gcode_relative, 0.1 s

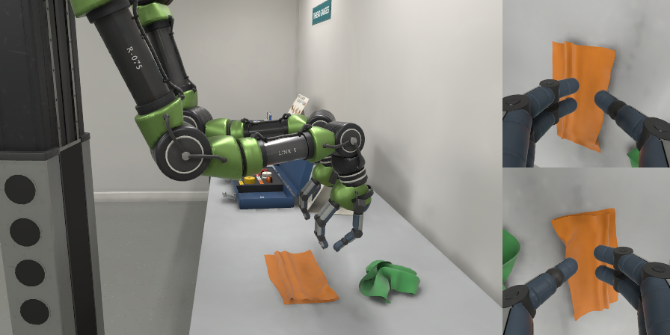R 531 -55 949, -34 -4 -94, -93 -10 34, 16, tips 0 -17 145, 12 16 147, -12 16 147. L 513 127 949, -34 -3 -94, 93 9 -34, 16, tips 0 17 145, 12 -16 146, -12 -16 147. Base. Camera 355 -984 1351, -1 97 -24, 100 1 1

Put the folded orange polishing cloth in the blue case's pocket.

T1 G91 G1 X0.2 Y-0.8 Z0.2 A0.0 B-0.2 C-0.2 S21.0
T1 M100 (thumb) 0.0 -5.1 0.0
T1 M100 (index) 0.0 5.1 0.0
T1 M100 (middle) 0.0 5.2 -0.1
T2 G91 G1 X-0.3 Y-0.4 Z-0.3 A0.0 B0.0 C0.5 S20.6
T2 M100 (thumb) 0.0 5.3 0.1
T2 M100 (index) 0.0 -5.4 1.2
T2 M100 (middle) 0.0 -5.1 -0.1
